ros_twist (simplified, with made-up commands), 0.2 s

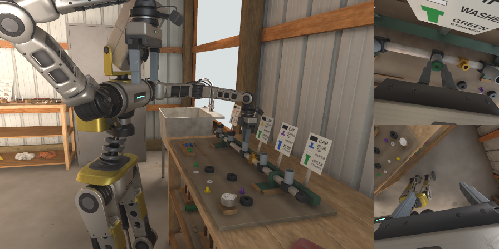R 255 -312 467, 0 0 -100, 0 -100 0, 110. L 533 335 142, 0 0 -100, 43 -90 0, 24. Base. Camera 482 -897 499, -19 95 -23, 98 21 2

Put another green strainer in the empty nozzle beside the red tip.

right_twist: {linear: {x: 0.000, y: 0.000, z: 0.000}, angular: {x: 0.00, y: 0.00, z: 0.00}}
right_gripper: {position: 0.110}
left_twist: {linear: {x: -0.001, y: -0.001, z: -0.003}, angular: {x: 0.00, y: 0.00, z: 0.00}}
left_gripper: {position: 0.036}
cmd_vel: {linear: {x: 0.000, y: 0.000}, angular: {z: 0.00}}
